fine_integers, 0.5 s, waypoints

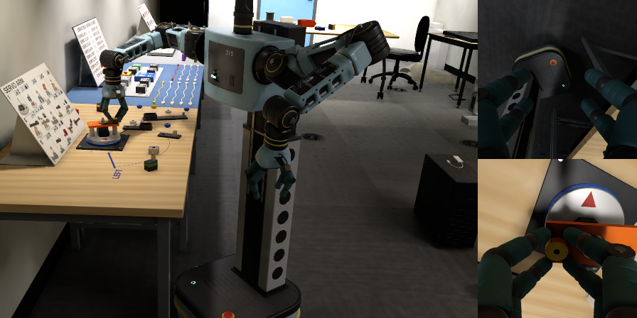R 324 -416 99, 0 0 -100, 98 -18 0, 12, tips 19 -14 131, 19 14 131, -19 14 131, -19 -14 131. L 280 437 136, -6 -17 -98, 94 -34 0, 54, tips 19 35 131, 19 -35 131, -19 -35 131, -19 35 131. Base. Camera 1052 1287 674, -58 -73 -37, -80 60 6
32402,-41590,9892,24132,20049,2,1153,1858,-1380,13116,1857,1393,13119,-1857,1359,13097,-1857,-1363,13110,27969,43718,13625,24821,17362,-2194,5421,1858,3524,13131,1857,-3517,13140,-1857,-3515,13141,-1857,3522,13140,0,0,0

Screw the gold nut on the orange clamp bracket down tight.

32389,-41639,9836,22441,21947,-15,1150,1879,-1351,13152,1857,1423,13129,-1857,1389,13108,-1857,-1392,13120,27970,43718,13634,24824,17362,-2178,5434,1858,3461,13146,1857,-3529,13153,-1857,-3527,13154,-1857,3535,13153,-6,9,2
